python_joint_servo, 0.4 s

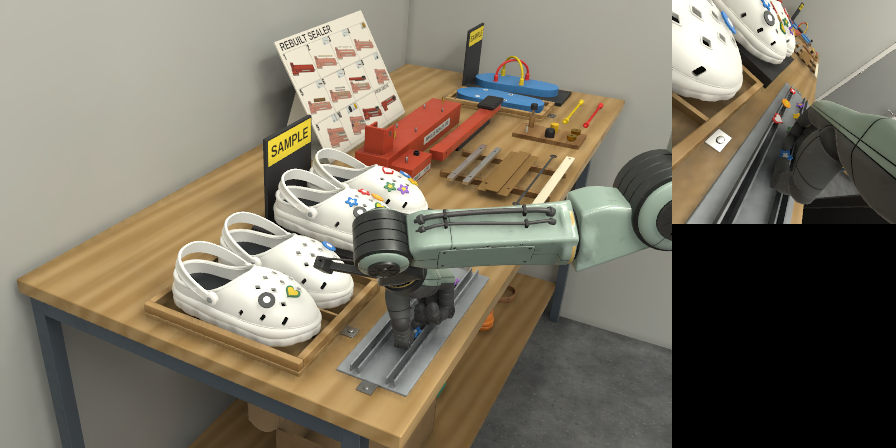R joints -37 20 65 -32 -109 113, 499 175 -19, -11 -6 -99, 14 -99 4, 5, tips 23 36 128, 24 70 130, 8 52 87, -13 48 77. Torso joints 771. Base. Camera 76 963 644, 52 -71 -47, -80 -60 2
arm.servo_j([-0.645, 0.347, 1.142, -0.567, -1.901, 1.968])
arm.gripper.move(0.005)
arm.move_thumb(0.023, 0.036, 0.128)
arm.move_index(0.024, 0.070, 0.130)
arm.move_middle(0.008, 0.052, 0.087)
arm.move_ring(-0.013, 0.048, 0.077)
torso.move(0.771)
base.move(0.000, 0.000, 0.000)

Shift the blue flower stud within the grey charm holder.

arm.gripper.move(0.001)
arm.move_thumb(0.023, 0.038, 0.128)
arm.move_index(0.025, 0.067, 0.129)
arm.move_middle(0.008, 0.052, 0.082)
arm.move_ring(-0.013, 0.049, 0.072)
